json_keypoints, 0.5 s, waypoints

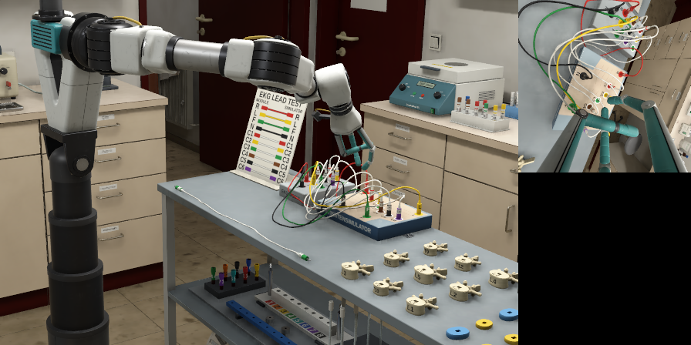R 680 -347 163, 49 14 -86, 86 -21 46, 40, tips 0 53 154, 11 6 199, -12 7 200. Base. Camera -838 -1829 763, 60 75 -28, 79 -62 2
{"arm": {"points": [620.9, -363.3, 266.1, 654.2, -340.6, 149.1, 706.1, -353.2, 176.9], "thumb": [0.0, 53.2, 154.0], "index": [11.0, 6.2, 199.0], "middle": [-11.7, 7.0, 199.6]}, "base": [0.0, 0.0, 0.000]}

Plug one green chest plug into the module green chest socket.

{"arm": {"points": [576.8, -186.0, 281.1, 568.1, -158.8, 160.7, 613.4, -198.5, 163.6], "thumb": [0.0, 53.1, 154.1], "index": [11.4, 6.5, 198.8], "middle": [-11.8, 7.1, 198.8]}, "base": [0.1, 0.0, 0.000]}
